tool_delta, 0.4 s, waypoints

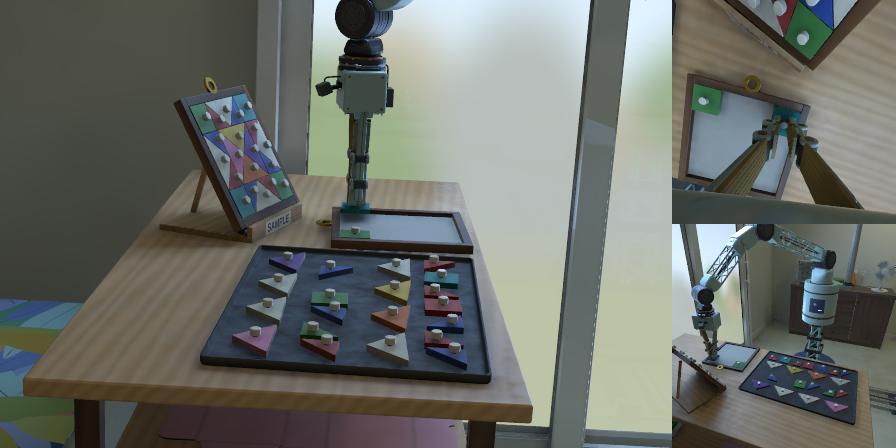R 60 476 2119, 0 100 0, -12 0 99, 13. Camera 1293, 1 25 97, 100 -4 0

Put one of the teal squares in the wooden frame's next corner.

R502502513500501499495
